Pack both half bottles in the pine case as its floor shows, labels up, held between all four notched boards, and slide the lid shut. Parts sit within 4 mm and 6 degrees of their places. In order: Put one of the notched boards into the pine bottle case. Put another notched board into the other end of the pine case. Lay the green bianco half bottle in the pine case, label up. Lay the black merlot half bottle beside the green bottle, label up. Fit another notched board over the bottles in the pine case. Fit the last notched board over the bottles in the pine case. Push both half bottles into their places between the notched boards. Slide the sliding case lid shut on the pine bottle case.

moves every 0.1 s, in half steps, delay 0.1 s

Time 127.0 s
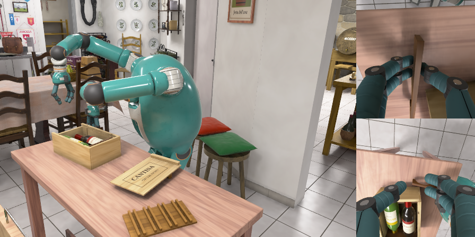C519 R357600596500600500554500584028t500477646i512522646m488522647e362533670 L392645602502600491566492426003t500510645i512491647m488489647e416575537

Lt500498499i500502499m500502499
Lt500501500i500499500m500499500
Lt500502500i500498500m500498500
Lt500503500i500497500m500497500
Lt500504500i500496500m500496500
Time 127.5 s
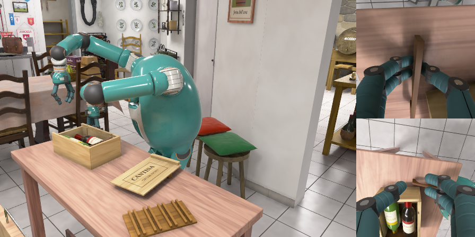C519 R357600596500600500554500584028t500477646i512522646m488522647e362533670 L392647602503599490566491426007t500512645i512489647m488488647e416576538

Li500495500
Li500497500
hold
Lt500501500
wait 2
L500492500505502502500
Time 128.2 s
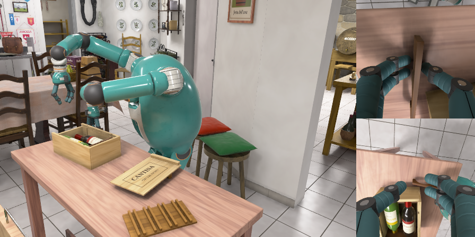C519 R357600595500600500554500584028t500477646i512522646m488522647e362533670 L392647602503599490566491426015t500516645i512485647m488484647e416576538

L501484497511502504500
L501482497512502503500
L501484497512502501500
L499488498507502501500
hold
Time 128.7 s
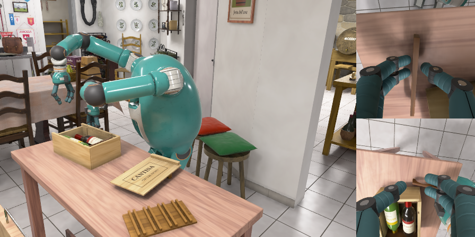C519 R357600595500600500554500584028t500477646i512522646m488522647e362533670 L392643601501600499565499424015t500517645i512485647m488484647e418575533

hold
Lt500496500i500505500m500504500
Lt500495500i500506500m500505500
Lt500495500m500505500
Lt500495500i500506500m500505500
Lt500499500i500501500m500505500
